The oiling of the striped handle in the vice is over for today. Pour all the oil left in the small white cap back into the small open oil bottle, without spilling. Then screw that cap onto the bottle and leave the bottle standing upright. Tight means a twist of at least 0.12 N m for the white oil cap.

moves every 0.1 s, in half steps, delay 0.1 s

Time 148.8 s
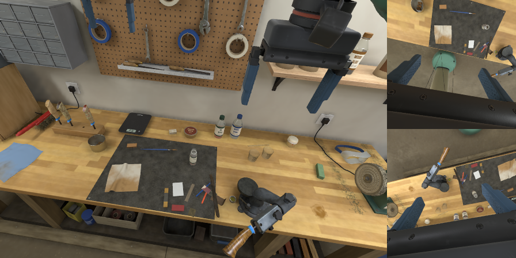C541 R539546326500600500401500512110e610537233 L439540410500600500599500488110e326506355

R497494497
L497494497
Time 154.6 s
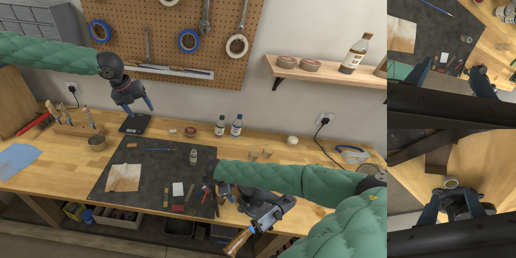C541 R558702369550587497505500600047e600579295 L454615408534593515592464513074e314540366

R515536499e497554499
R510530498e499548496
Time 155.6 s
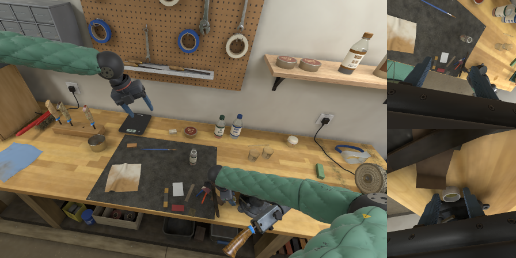C541 R562713369550587497506500600044e601591292 L454615408534593515592464513074e314540366

R497496497500500500495
L497496497
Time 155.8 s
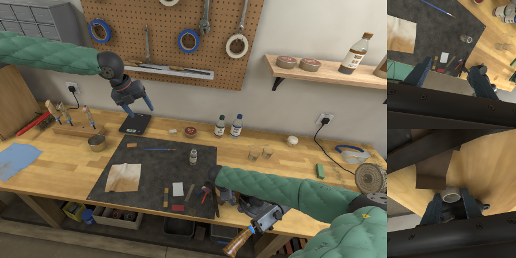C541 R562713369550587497506500600039e601591292 L454615408534593515592464513074e314540366

R499496498500500500495
R499496498
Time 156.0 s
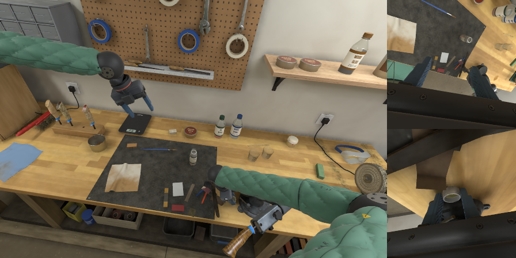C541 R561713369550587497506500600034e601591292 L454615408534593515592464513074e314540366

R497496497500500500495
R497496497
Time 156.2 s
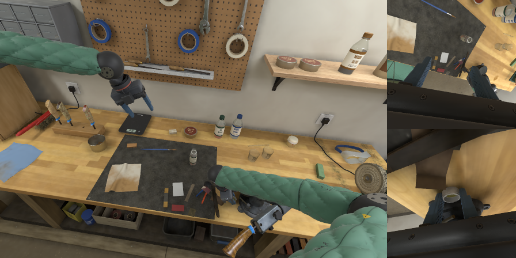C541 R562713369549587497506500600031e601591292 L454615408534593515592464513074e314540366

hold
hold
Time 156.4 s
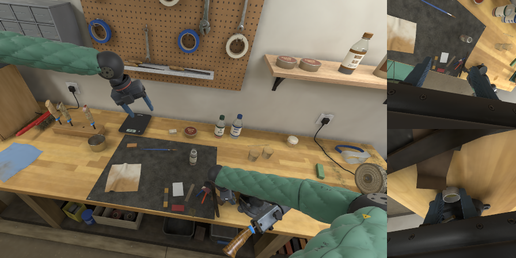C541 R561713369549587497506500600030e601591292 L454615408534593515592464513074e314540366

hold
hold
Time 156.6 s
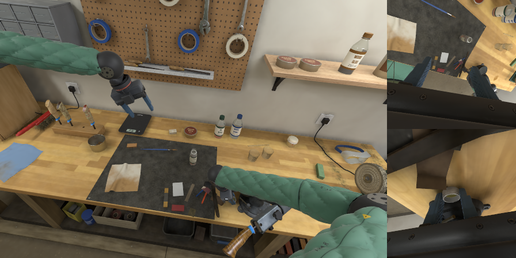C541 R561713369549587497506500600030e601591292 L454615408534593515592464513074e314540366

hold
hold
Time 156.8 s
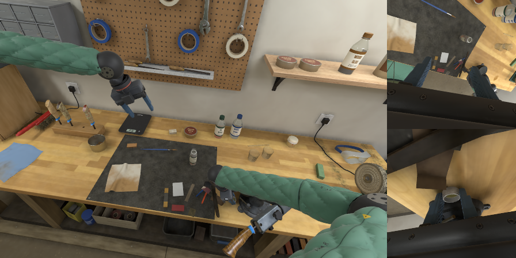C541 R561713369549587497506500600030e601591292 L454615408534593515592464513074e314540366

R496490500502498499500 L499504496499498498500
R492480503502496499500 L500514496499498498497
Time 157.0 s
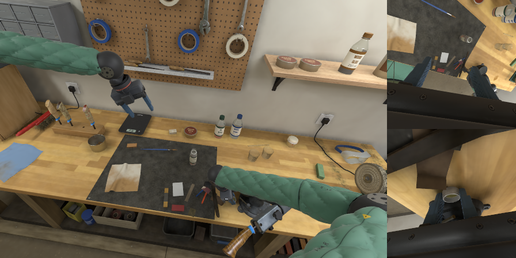C541 R561713369549587497506500600030e601591292 L454615408534593515592464513074e314540366

R488468507500496500500 L503528497500498496500
R481458511499494498500 L505538496500496494500
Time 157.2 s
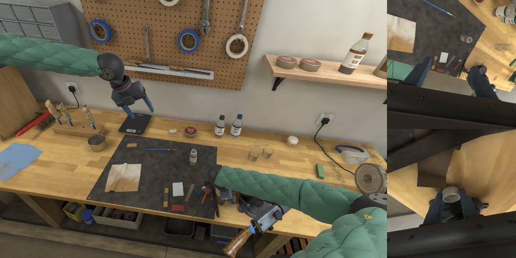C541 R561711370550587498505499600030e601590291 L454617407535593515592463514074e314541367

R471448519499490498500e488482526 L507550495501494491497e512538515
R464438528500488500500e486478531 L508556497501494491497e514540516
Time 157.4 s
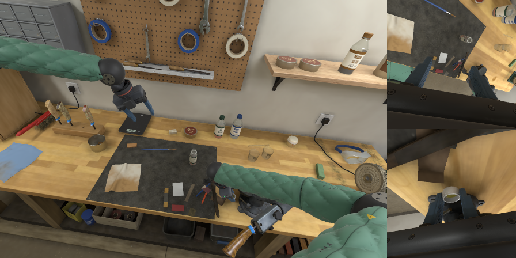C541 R558705372550587499502500600030e601587292 L455622407537592516590461516070e314546368

R458434537500488500500e482478537 L509558497501494491497e514542516
R451432546500486500500e476480545 L509560495500494489497e514548516
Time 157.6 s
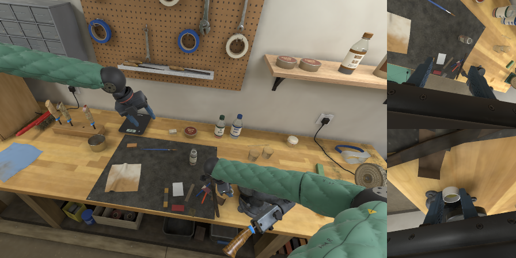C541 R555700374550587501498500600030e601586293 L456627407539591517589458518068e314547369

R446436556500484500500e469484554 L511558494502494489497
R446444561500486500500e463486561 L509558495501494491497
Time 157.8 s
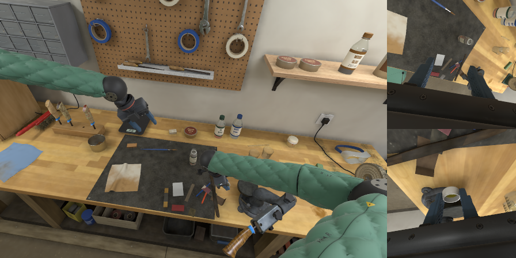C541 R550693380550587504493500600030e599583297 L458634407542589517587455520065e315551370

R443452566500486500500e457488567 L509558495501494491497
R443460570500484500500e453490569 L509556497502494489497
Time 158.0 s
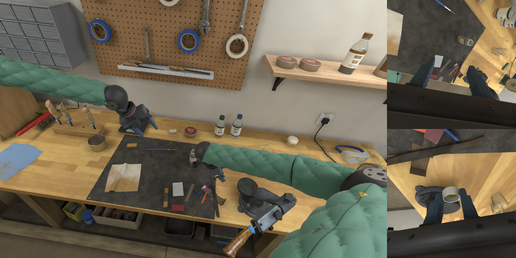C541 R544687387549587506487500599030e596581302 L459641407545588519585452522062e316555371

R440468574500484500500e446494573 L509560495500494489497
R436472575502484499500 L509556495500494489497
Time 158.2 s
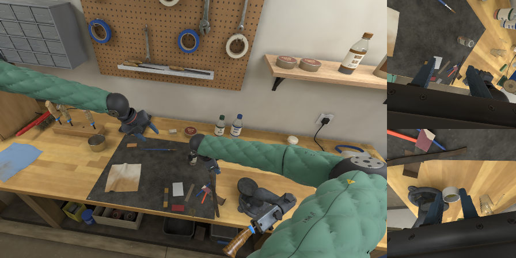C541 R538683395549587509481500598030e592579308 L460648406548586520582448523059e316560372

R436480575502484499500 L509560495500494489497
R438484574500486500500 L509556497500494489497
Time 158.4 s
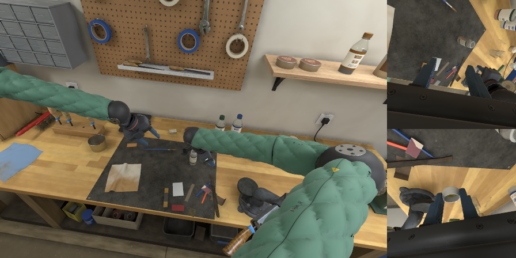C541 R532681403548587512475500597030e586578315 L462655406550584521580445525056e316566372

R442490568500486500500e438506568 L511558494501494491497e514560508
R446496563502488499500 L511558494501494491497
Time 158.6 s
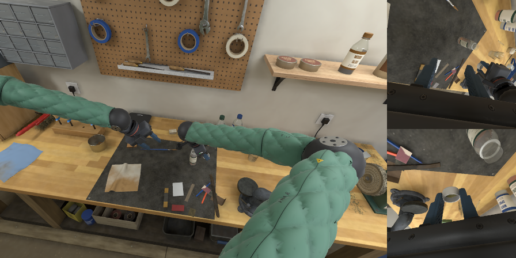C541 R525679412548587515470500595030e581578322 L463661406553582522577442527053e316573373

R457498550502490499500 L509552495501496491497
R465500538501492502500 L506544493501496491497e511552502
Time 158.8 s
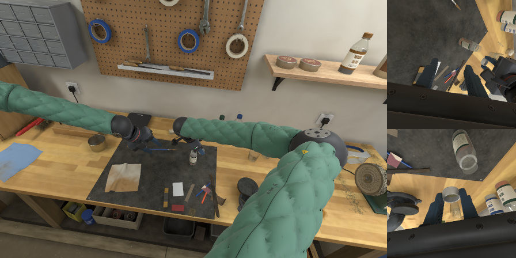C541 R520679419547587517466500594030e575578327 L464668406555580524575440529050e317579373

R477500524501494502500 L504528494500496494497
R486498514502496499500 L502518495500498496500
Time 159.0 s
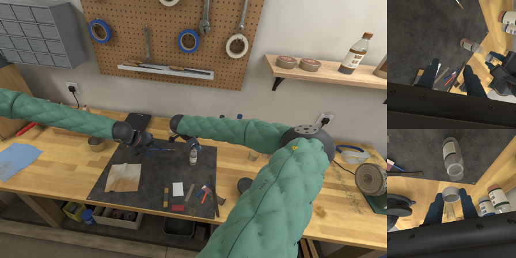C541 R516680424546587518463500593030e572579331 L465673406557578524572438530047e317584373

R493496505
L499500496
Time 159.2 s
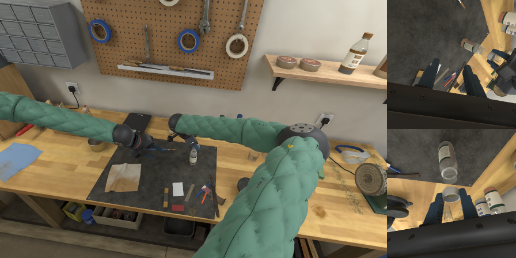C541 R514680426546587519461500592030e571579332 L466676406558577525571436530046e317587373

R497496497
hold
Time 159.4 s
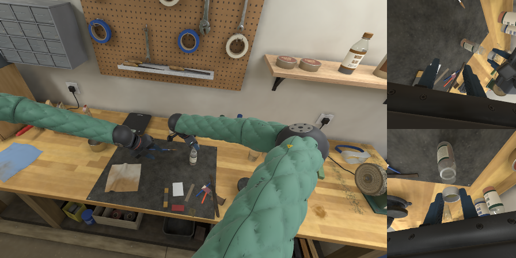C541 R514680426546587520461499592030e570579332 L466676406559577525571436530046e317588373

hold
hold
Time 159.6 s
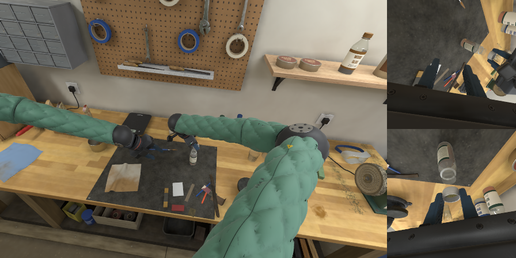C541 R514680426546587520461499592030e570579332 L466676406559577525571436530046e317588373

hold
L500498496
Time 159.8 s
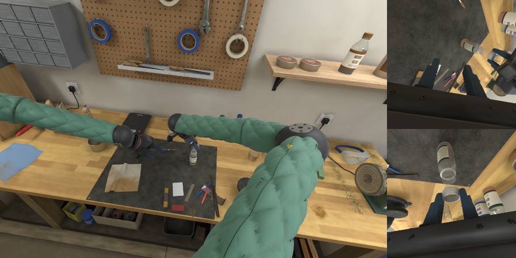C541 R514680426546587520461500592030e570579332 L466676406559577525571436530046e317588373

hold
hold
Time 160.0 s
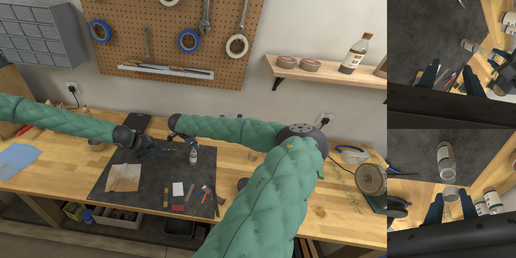C541 R514680426546587520461500592030e570579332 L466676406559577525571436530046e317588373

hold
R495498498497500503500
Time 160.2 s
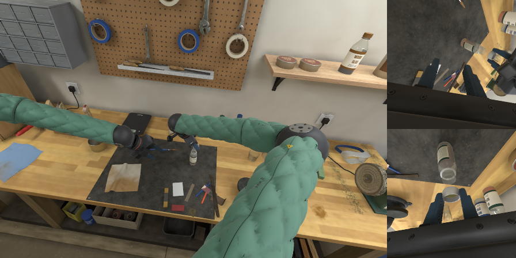C541 R514680426546587520461499592030e570579332 L466676405559577525571436530046e317588373

R492498496495500508500
R487500494493500515500e495512504
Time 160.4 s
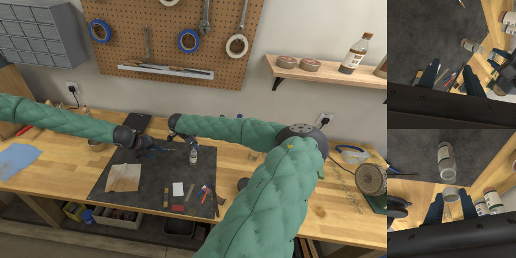C541 R514680426545587519461500592030e570579332 L466676405559577525571436530046e317588373

R484502491491500522500e503514497
R481502490488500530500e506524493
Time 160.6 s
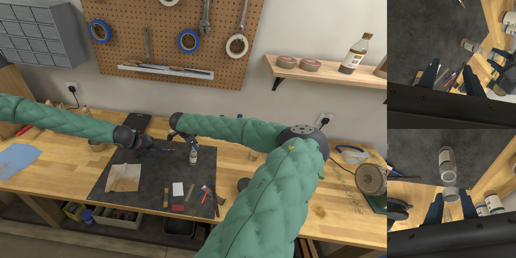C541 R512680425538591516461500592030e572580331 L466676406559577525571436530046e317588373

R479502491487498533500e506528493
R478500491487498533500 L499496498
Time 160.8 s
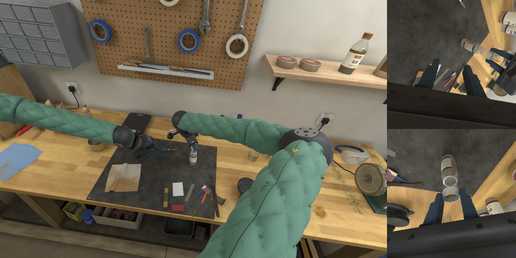C541 R510681425527596511461500592030e574582328 L466676406559577525571436530046e317588373

R481502490487500533500
R487498494488500530500
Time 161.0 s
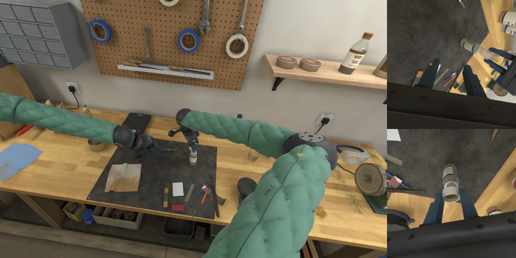C541 R508682424518598508460500592030e575583327 L466676405559577525571436530046e317588373

R490498495489500528500
R495496498490500525500
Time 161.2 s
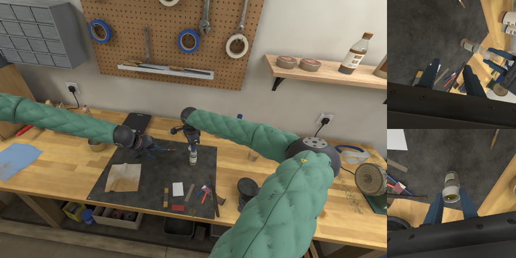C541 R507682423504600502460500592030e578587325 L466676406559577525571436530046e317588373

R497496497490500525500
R497494497489500523500
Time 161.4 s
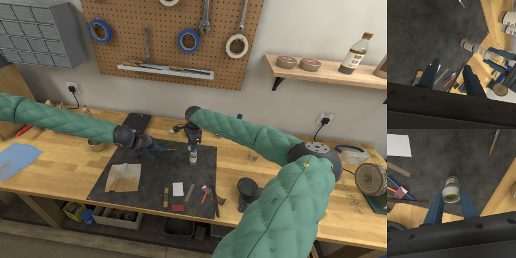C541 R507682423497600499461500592030e578588324 L466676406559577525571436530046e317588373

R497494497489500523500
R497496499490500525500e491526505
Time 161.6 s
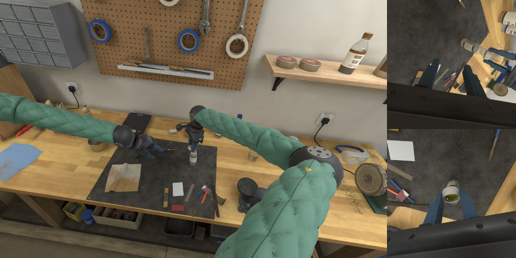C541 R507681423488599495461500592030e579590323 L466676406559577525571436530046e317588373

R499496498490500525500
R499496498489500523500
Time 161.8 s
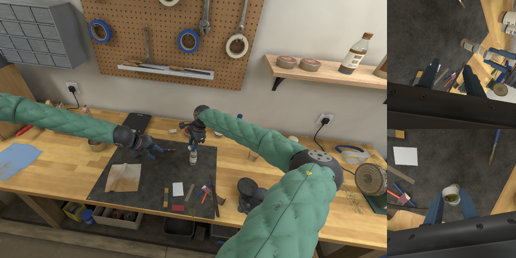C541 R507681423478597491460500592030e580592322 L466676406559577525571436530046e317588373

R499496496489500523500
R497496499490500525500
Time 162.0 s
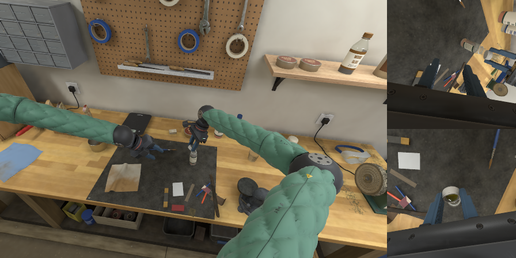C541 R507681423470594487460500592030e580594321 L466676406559577525571436530046e317588373

R499498498489500523500
R499496498489500523500 L502496499
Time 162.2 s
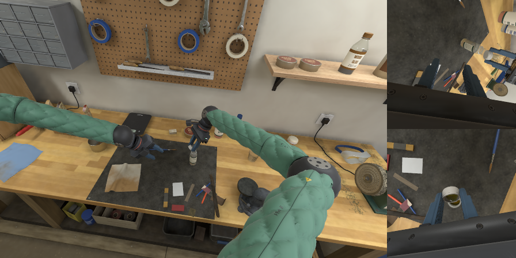C541 R507681423461590483460500592030e580598320 L466676406559577525571436530046e317588373

R499496496489500523500 L507496502500500496500
R499496498490500525500 L519494506504500492500
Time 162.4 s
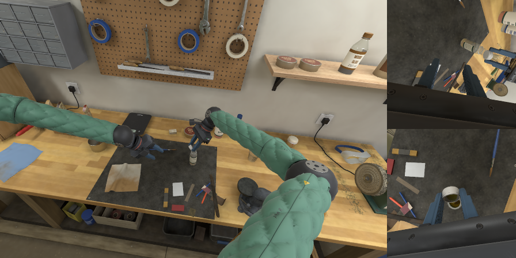C541 R507681423453586479460500592030e580601320 L466676406559577525571436530046e317588373

R499498498490500525500 L527492509505500492500
R499498498489500523500 L534490511504500488500
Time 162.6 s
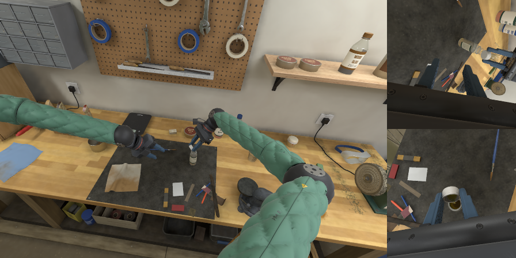C541 R507681423445580476460500592030e580604320 L469676407561575526569434529046e318590373

R499498498489500523500e468532523 L537490514505500485500e530528506
R499498498489500523500 L540490515506500487500
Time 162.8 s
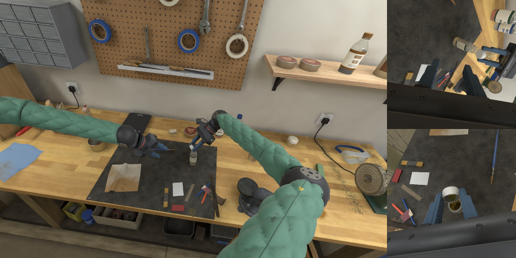C541 R508681423438574473460500592030e578607320 L473675408564572527566431528046e319593373

R500496500490500525500 L540488515506500487500
R499498498490500525500 L540492515507500485500
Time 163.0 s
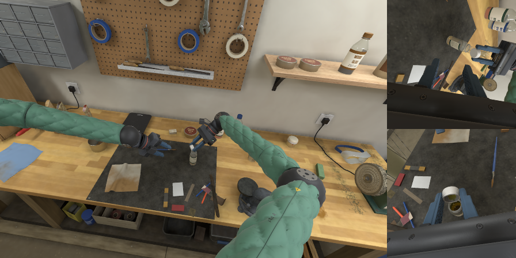C541 R508681424432567470460500592030e577610320 L477674411567568528563427527046e321596374

R499498498489500523500 L540490515507500485500
R499496498489500523500 L540492515505500485500e535538502
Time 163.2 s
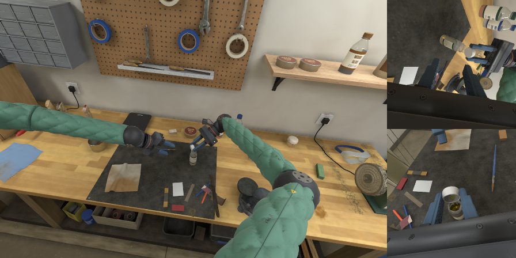C541 R508681424426558468460500592030e575613321 L482673413571564530559423525046e323601373

R499496498490500525500 L540492515507498485500e537538501
R502496499490500525500 L540490515507498485500e536542499
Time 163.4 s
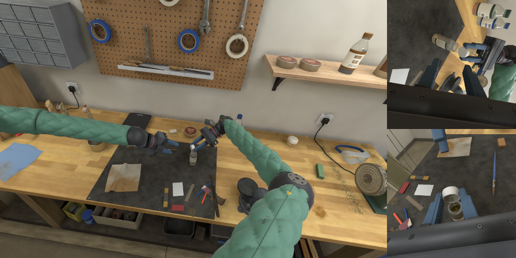C541 R508681424421550466460500592030e574617321 L487673414574560531555420524046e326605373

R502496499488500526500 L541494513506500487500e540546498
R499494498487500528500 L538494516506500487500e539546496
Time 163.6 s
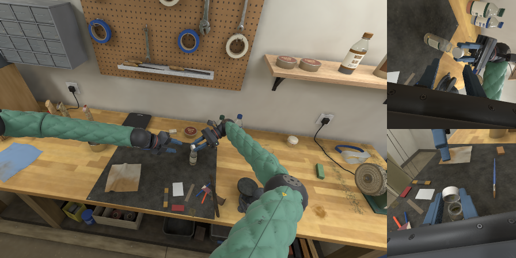C541 R509681424416541464460500592030e571620322 L491672416577554533550416522046e328610373

R499496498487500528500 L537496514507500485500e538548494
R499496498490500525500e436556528 L535500513505500485500
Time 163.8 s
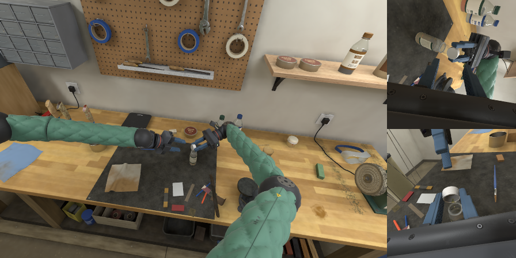C541 R509681424412530462460500592030e568624323 L496672419580550534546414520046e331615372

R499496498491500521500 L528502511505500490500
R499496496493500515500 L519498506505500492500
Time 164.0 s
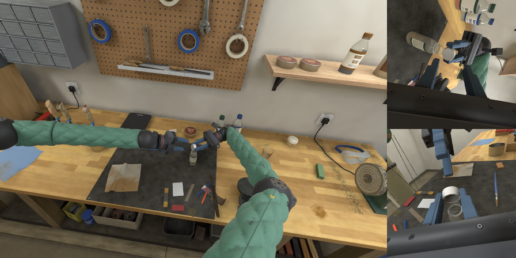C541 R510681425410520461460500592030e565629324 L500672421582545535541411518046e334621371

R499494496495500510500e450526525 L509500501
L504498499
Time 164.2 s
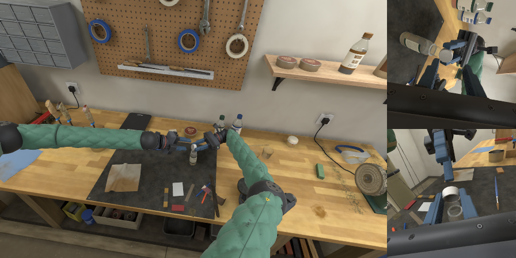C541 R510681425409513461460500592030e562632324 L503673422584542535539409517046e336625370

hold
hold
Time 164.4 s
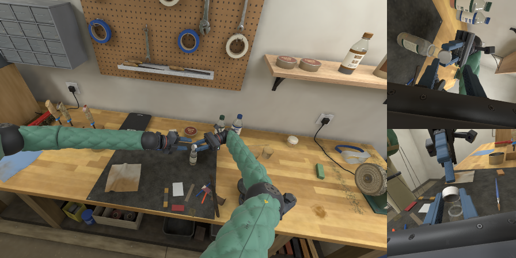C541 R510681424409510461461501592030e561634324 L504673422584541536538409516046e337626370

hold
hold
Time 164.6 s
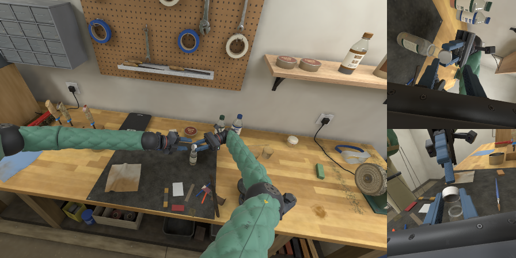C541 R510681424409510461460501592030e561634324 L504673422584541536538409516046e337626370

hold
hold
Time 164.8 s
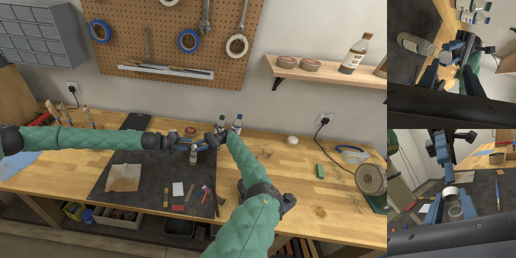C541 R510681425409510461460501592030e561634324 L504673422584541536538409516046e337626370

hold
hold
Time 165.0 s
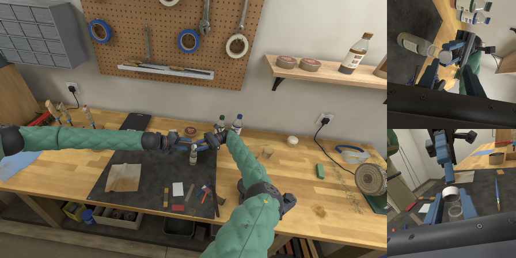C541 R510681425409510461460501592030e561634324 L504673422584541536538409516046e337626370

hold
hold
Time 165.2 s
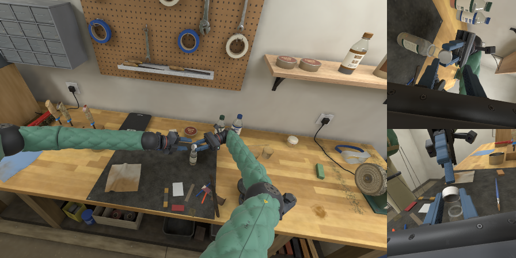C541 R510681425409510461460501592030e561634324 L504673422584541536538409516046e337626370

hold
hold
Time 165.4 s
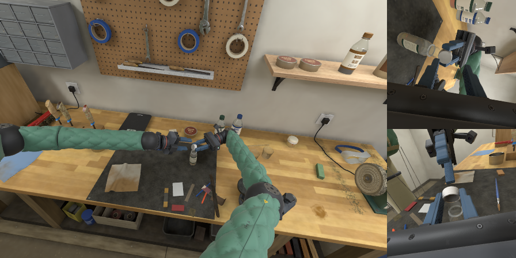C541 R510681425409510461460501592030e561634324 L504673422584541536538409516046e337626370

hold
hold
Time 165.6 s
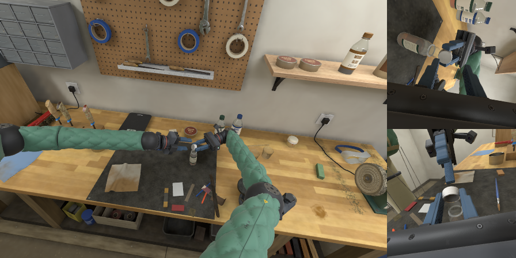C541 R510681425409510461460501592030e561634324 L504673422584541536538409516046e337626370

hold
hold
